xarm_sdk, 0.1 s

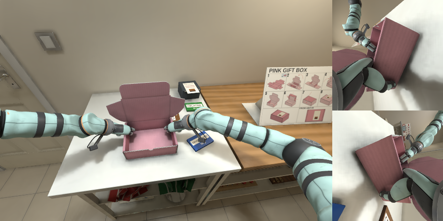R 532 -102 891, 50 5 -87, 1 100 7, 5, tips 13 29 104, 18 46 105, 4 47 104. L 542 104 893, 50 -9 -86, 8 100 -6, 5, tips 13 -28 104, 18 -45 105, 4 -45 104. Base. Head -8 38. Camera 126 -12 1411, 72 -11 -68, -14 -99 1
right.set_servo_cartesian([532.1, -102.3, 891.4, 175.7, 29.8, 177.3])
right.set_gripper_position(53)
right.move_thumb(13.3, 29.1, 104.3)
right.move_index(17.5, 46.2, 104.6)
right.move_middle(4.3, 47.4, 104.3)
left.set_servo_cartesian([541.9, 103.9, 893.3, -176.2, 30.0, 177.5])
left.set_gripper_position(52)
left.move_thumb(13.1, -27.5, 104.3)
left.move_index(17.7, -44.9, 104.7)
left.move_middle(4.0, -45.3, 103.9)
base.move(0.0, 0.0, 0.0)
head.move(-8.0, 37.7)

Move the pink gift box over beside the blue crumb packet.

right.set_servo_cartesian([532.2, -103.3, 881.4, 175.7, 29.8, 177.3])
right.set_gripper_position(0)
right.move_thumb(13.6, 39.8, 100.6)
right.move_index(17.3, 39.1, 101.6)
right.move_middle(3.5, 44.3, 103.3)
left.set_servo_cartesian([542.0, 104.0, 883.3, -176.2, 30.1, 177.5])
left.set_gripper_position(0)
left.move_thumb(14.0, -39.0, 100.9)
left.move_index(17.1, -36.9, 101.4)
left.move_middle(4.1, -42.6, 102.6)
